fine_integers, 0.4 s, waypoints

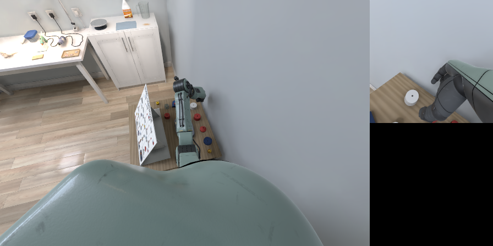R 642 346 910, 12 20 -97, 85 -53 0, 48, tips 20 10 149, 20 102 150, 8 52 89, -13 49 79. Base. Head 35 58. Camera 87 40 1609, 44 30 -85, 57 -82 0
64224,34623,90968,-26370,-14541,-3016,4814,1986,1007,14878,2011,10237,15010,783,5224,8900,-1347,4873,7923,0,0,0,6105,10107

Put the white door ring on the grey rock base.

66579,37779,86251,-29042,-7699,-5220,4653,1968,1089,14878,1995,10093,15010,784,5224,8974,-1347,4772,7949,-9,0,1,6087,10107
